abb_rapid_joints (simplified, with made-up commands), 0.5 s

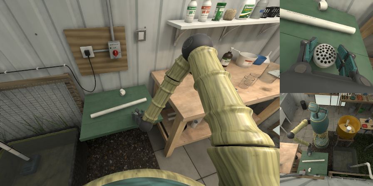R joints 110 12 23 123 7 66 -30, 700 -81 766, 81 10 -57, 13 -99 0, 65. Torso joints 640. Base. Head -9 41. Camera 134 -13 1496, 74 -11 -66, -15 -99 0
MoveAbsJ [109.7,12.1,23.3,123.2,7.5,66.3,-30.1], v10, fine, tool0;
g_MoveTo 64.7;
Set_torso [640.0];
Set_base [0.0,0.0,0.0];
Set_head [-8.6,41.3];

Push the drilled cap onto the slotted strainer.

MoveAbsJ [120.3,11.8,25.7,127.8,9.0,58.6,-33.5], v300, fine, tool0;
g_MoveTo 55.7;
Set_torso [639.1];
Set_head [-8.5,41.3];
